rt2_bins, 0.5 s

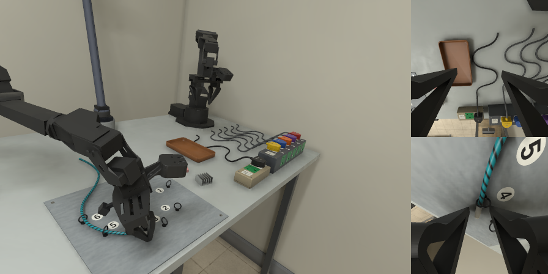R 626 -157 18, 14 35 -93, -92 38 1, 30. L 295 278 177, 1 -1 -100, 3 100 -1, 66. Camera 946 -368 368, -65 68 -34, 68 72 13

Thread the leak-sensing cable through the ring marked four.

0 125 129 129 128 129 128 255 128 128 128 128 128 128 0
